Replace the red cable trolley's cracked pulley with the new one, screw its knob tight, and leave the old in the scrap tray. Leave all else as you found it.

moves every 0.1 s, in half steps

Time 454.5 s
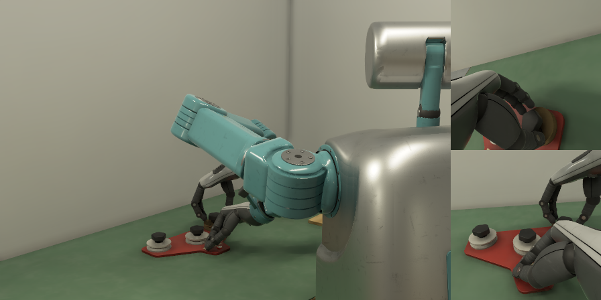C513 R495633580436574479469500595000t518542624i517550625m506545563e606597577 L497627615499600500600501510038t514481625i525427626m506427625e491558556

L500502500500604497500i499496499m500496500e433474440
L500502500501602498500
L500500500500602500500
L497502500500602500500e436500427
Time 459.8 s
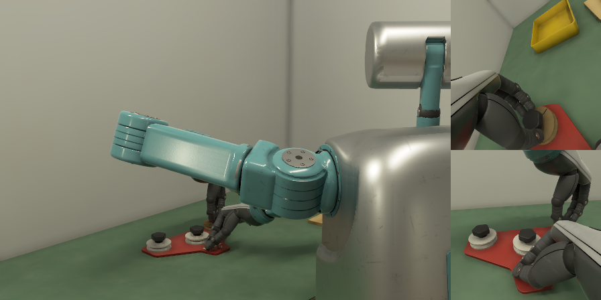C513 R495633580437574479469500595000t518542624i517550625m506545563e606597577 L497627615500600501476501403030t515477624i524432625m506431625e465560527

Li500499500m500504500
Lm500504500
Lt501491499i499506499m500502499
L498504499t501484497i499509498m500505498
Lt501487498i499507499m500504498
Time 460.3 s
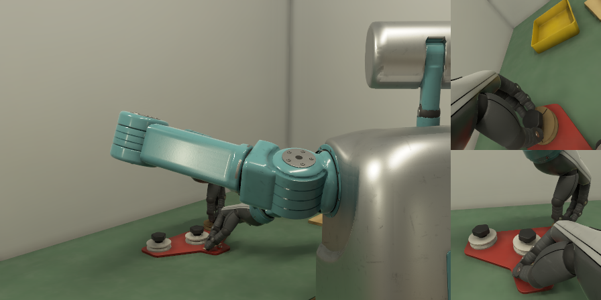C513 R495633580437574479469500595000t518542624i517550625m506545563e606597577 L497627615500600501476501403026t515475624i524433625m506434625e465561527

L498504499t501487497i499508498m500506498
Lt501485496i499509498m500507497
Lt502482495i499511497m499509497
Lt502480494i498512497m499510496
L500504500498488499500t503476492i498514496m499511495
L500504500497460500500e502502504
L500506500497434500500
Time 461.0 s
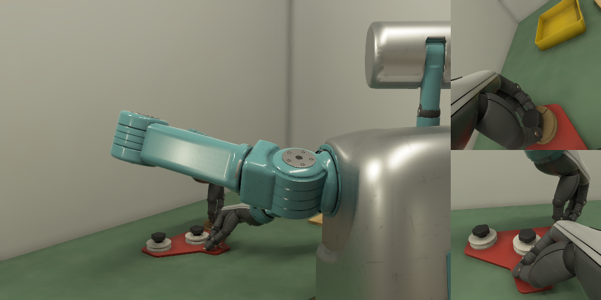C513 R495633580437574479469500595000t518542624i517550625m506545563e606597577 L497627615500600501483501401024t514473624i524433625m506434625e465561527

L500504500500410500500m500511496e512508526
L499504502500396500500
L499504502500390500500
L499504502500386500500e554492575
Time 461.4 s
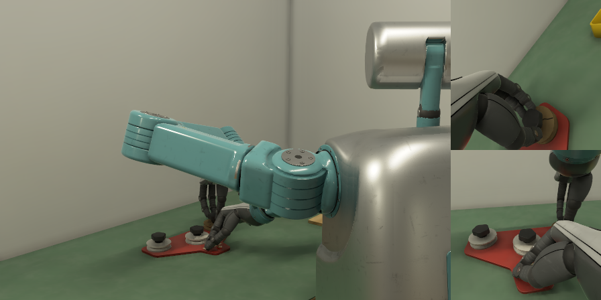C513 R495633580437574479469500595000t518542624i517550625m506545563e605597577 L497627615500600500557500417024t514473624i524434625m506434624e470561536

L499504502500384500500
L499504502499386502500e573498578
L499504502499386502500
L499504502499386502500e579516567
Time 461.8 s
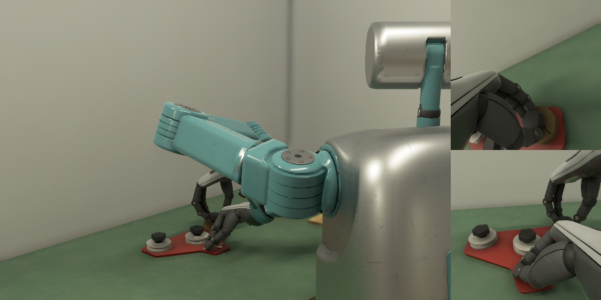C513 R495633580436574479469500595000t518542624i517550625m506545563e605597577 L497627615500600500597500476024t514474624i524434625m506435624e484561552

L499504502499386502500
L499504502499390502500e581522553
L499504502500406500500
L499504502500430500500t503483495i498509497m500507497
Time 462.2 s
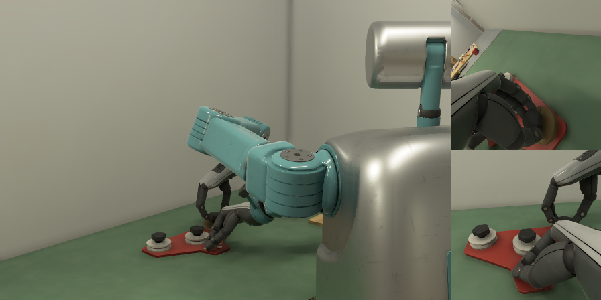C513 R495633580436574479469500595000t518542624i517550625m506545563e605597577 L497627615500600500580500560024t514474624i524434625m506435624e499566562

L499504502500460500500t501495499i499503499m500502499
L499504502500490500500t500501500i500499500m500499500
L499504502500524500500t500501500i500498500m500499500e485484493
L499504502500552500500t500501500i500498500m500498500
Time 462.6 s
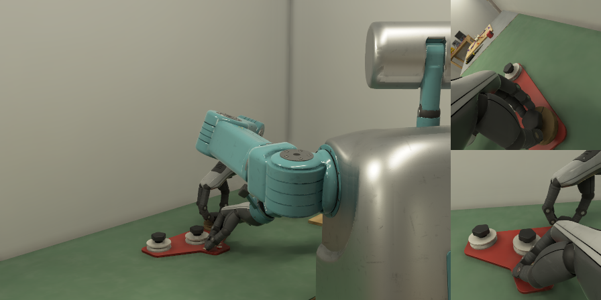C513 R495633580436574479469500595000t518542624i517550625m506545563e605597577 L497627615500600500574500567028t514476624i524433625m506434624e501567563

L499502502500578500500t500502500i500498500m500497500
L499500502500594500500t500506500i500493500m500493500
L499500502501602498500t501508500i500492500m500490500e434464451
L499500502501602498500t501505500m500493501
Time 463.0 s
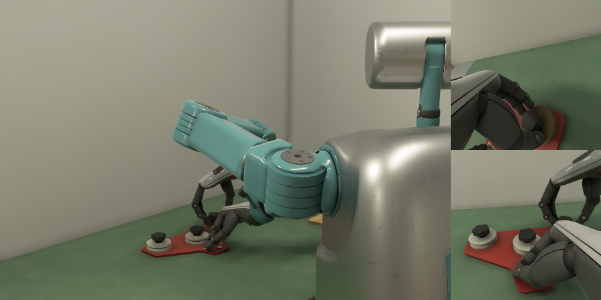C513 R495633580436574479469500595000t518542624i517550625m506545563e606597577 L497628615499600500600501508039t514481624i524427625m506427624e489560555

L498500499500602500500m500497501
L500502500500602500500e434488436
L500502500498602499500
L500502500498602499500e439500427
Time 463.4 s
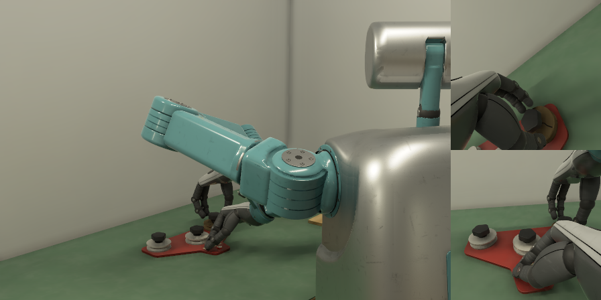C513 R495633580436574479469500595000t518542624i517550625m506545563e606597577 L497628615499600500577500437045t515483624i524424625m506424625e476557542

L497502500501602498500t500499500
L497500500501600498500t500496500i500503500m500504500
L497500500501590498500t500494500i500505500m500505500e469506450
L497502503498582499500m500505500
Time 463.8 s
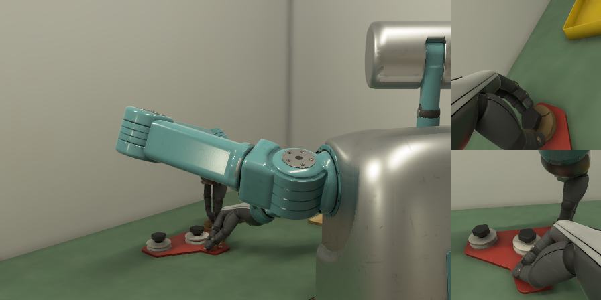C513 R495633580437574479469500595000t518542624i517550625m506545563e606597577 L497628615499600500523500403041t515481624i524425625m506426625e466559529

L497500503498572499500t500496500i500505500m500505500
L497500503501562498500t500497500i500505500m500505500
L497500503501542498500t500497500i500505500m500505500
L497502503501520498500t500497500i500505500m500501500
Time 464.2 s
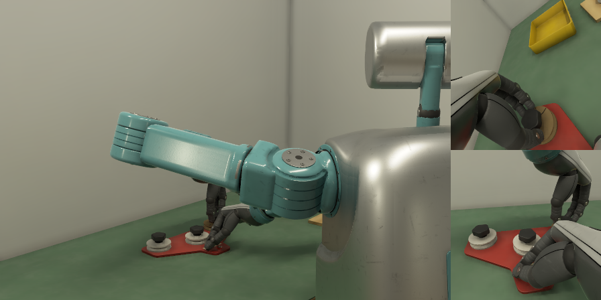C513 R495633580437574479469500595000t518542624i517550625m506545563e606597577 L497627615500600501471501404029t515476624i524431625m506432626e465561527

Lt500496500i499500500m500499500
Lt500496499i499502499m500503499
Lt501487497i499507498m500508497
L499502502499486502500t501485496i499509498m500509497
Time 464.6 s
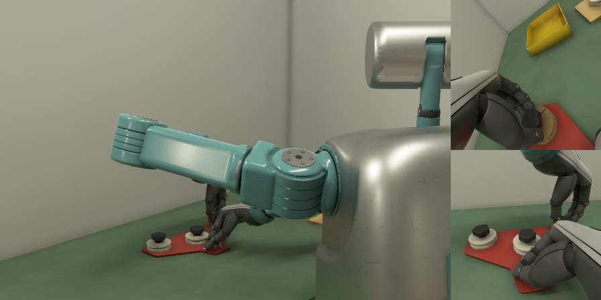C513 R495633580437574479469500595000t518542624i517550625m506545563e606597577 L497628615500600501469501405027t515475624i524432625m506433625e465562527

L498502499499460502500t501483496i499510498m500509497
L498502499497436500500t502483495
L500502500500422500500t502481494i498511497m499510496e505514515
L499502502500412500500t503478493i498513496m499512495
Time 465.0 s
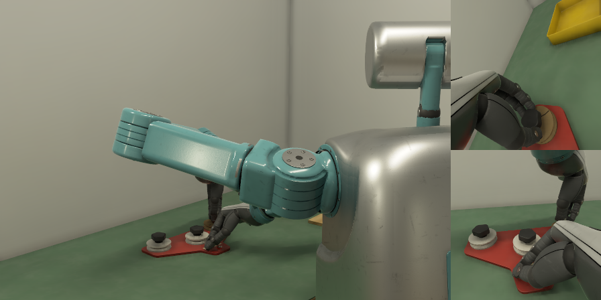C513 R495633580436574479469500595000t518542624i517550625m506545563e605597577 L497628615500600500510500400025t514473624i524433625m506433625e466561528

L497502500500404500500t504476492i498514496m499513495
L499502502500402500500
L499502502500400500500e551494570
L499500502500398500500
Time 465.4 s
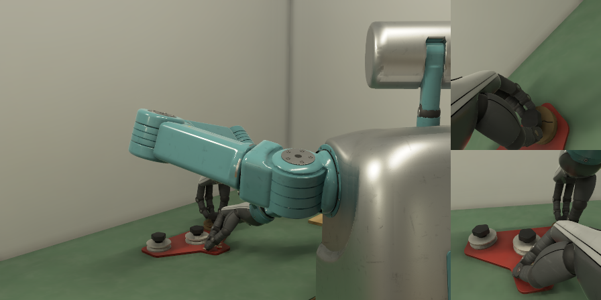C513 R495633580437574479469500595000t518542624i517550625m506545563e606597577 L497628615500600500566500425024t515473624i524433625m506434625e473561540

L499502502499400502500e564500570
L497502500499400502500e568500566
L497502500499400502500
L499502502500400500500e567520554
